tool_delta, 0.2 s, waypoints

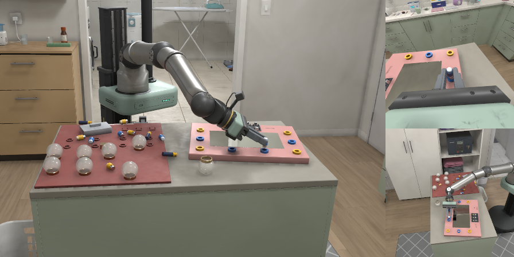R 235 499 1233, 87 49 -2, -2 0 -100, 16. Base. Camera 563, 1 35 94, 100 -3 0

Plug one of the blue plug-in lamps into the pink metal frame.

R497501501500500500484 B500500500
